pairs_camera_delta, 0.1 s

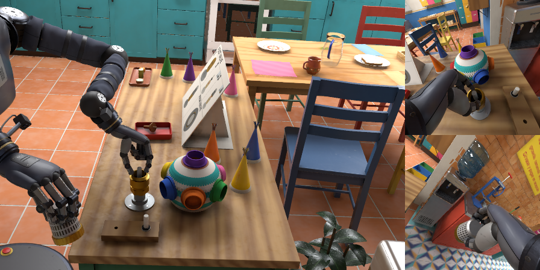R -270 147 794, 26 92 29, 91 -14 -38, 41, tips 14 20 124, 21 76 125, 4 76 125, -12 71 122, -28 73 110. L -183 97 1202, 8 99 12, -94 11 -34, 16, tips 15 -25 124, 15 -69 126, 6 -44 70, -10 -41 61, -22 -40 56. Base. Camera 1615, 7 -86 -50

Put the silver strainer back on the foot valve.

R: position x=+0 y=+0 z=+0 grip=-15 thumb thumb_x=+2 thumb_y=+29 thumb_z=-8 index index_x=-1 index_y=-19 index_z=-5 middle middle_x=+1 middle_y=-10 middle_z=-3 ring ring_x=+0 ring_y=+0 ring_z=+0 little little_x=+0 little_y=+0 little_z=+0 | L: position x=+2 y=-18 z=-9 thumb thumb_x=+0 thumb_y=+0 thumb_z=+0 index index_x=+0 index_y=+0 index_z=+0 middle middle_x=+0 middle_y=+0 middle_z=+2 ring ring_x=+0 ring_y=+0 ring_z=+2 little little_x=+1 little_y=+1 little_z=+3 | base forward=+0 left=+0 turn_left=+0.0
